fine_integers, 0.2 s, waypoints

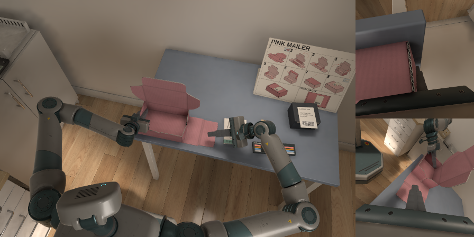R 570 -239 83, 6 79 -61, 80 33 50, 0. L 651 116 30, 85 1 -53, 0 100 2, 9. Base. Camera -22 -260 1207, 49 15 -86, 24 -97 -3
57013,-23880,8299,-11660,-22570,-11535,0,65072,11625,3011,116,21292,270,908,0,0,0

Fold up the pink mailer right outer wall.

59560,-27220,8217,-8062,-26426,-12603,0,65218,11766,3368,52,20931,164,0,-8,-1,0
